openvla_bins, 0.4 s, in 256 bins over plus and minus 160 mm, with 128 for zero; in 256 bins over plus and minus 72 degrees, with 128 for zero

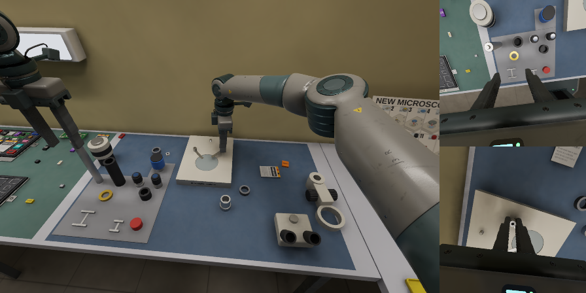R 12 4 793, -2 76 65, 8 65 -75, 14. L -405 -12 509, 0 75 66, 100 6 -6, 60. Base. Camera 580, 0 -75 -66

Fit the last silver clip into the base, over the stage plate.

128 132 131 128 128 128 0 128 128 128 128 128 128 119 128 128 128
